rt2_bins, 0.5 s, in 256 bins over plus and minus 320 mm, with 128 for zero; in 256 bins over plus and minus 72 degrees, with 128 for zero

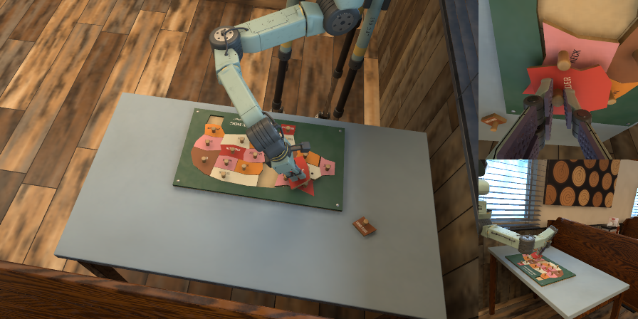R 683 -55 64, -11 46 -88, -97 -23 0, 12. Base. Camera 1260 -143 1069, -51 -8 -86, -16 99 0

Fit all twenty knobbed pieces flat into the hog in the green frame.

0 130 101 135 82 118 98 239 128 128 128
